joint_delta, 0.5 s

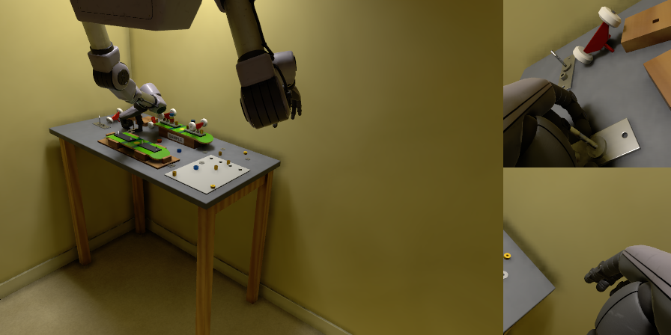R joints -36 30 139 9 -65 24, 307 -329 1006, 0 0 -100, 100 0 0, 96, tips 15 -12 123, 26 105 124, 5 106 125, -16 106 122, -40 102 103. L joints 14 1 50 -38 -74 111, 435 389 780, 0 1 -100, 13 -99 -1, 15, tips 15 -25 108, 23 -65 110, 5 -44 64, -12 -42 56, -28 -39 52. Torso joints 764. Base. Camera -797 -593 1348, 86 27 -43, 34 -94 8

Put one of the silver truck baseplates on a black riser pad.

R499500500500500500500 L461498601503468440485t501493498i500507497m500499499r500499499l500499499 B500500500
